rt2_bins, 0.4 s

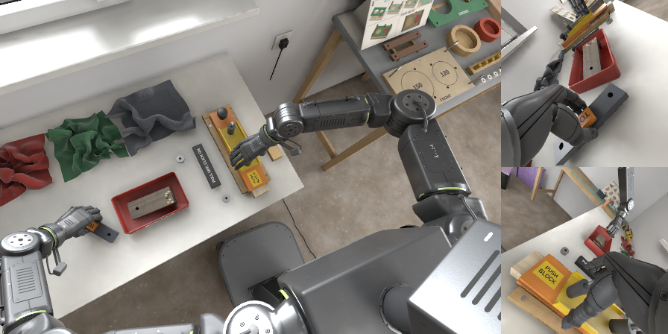R 431 35 89, 1 -2 -100, -14 99 -2, 81, tips 12 -10 103, 18 88 105, 3 89 105, -11 90 102, -24 88 86. L 412 531 22, 0 0 -100, -53 85 0, 28, tips 13 -18 104, 17 -60 105, 3 -58 105, -11 -57 102, -23 -55 92. Base. Camera 244 231 866, 20 -23 -95, -36 -92 15

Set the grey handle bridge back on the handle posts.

0 123 128 137 129 123 128 0 128 128 128 128 128 128 128 128 128 128 128 128 128 128 128 135 88 168 128 128 114 212 128 128 128 128 128 128 128 128 128 128 128 128 128 128 128 128 128 128
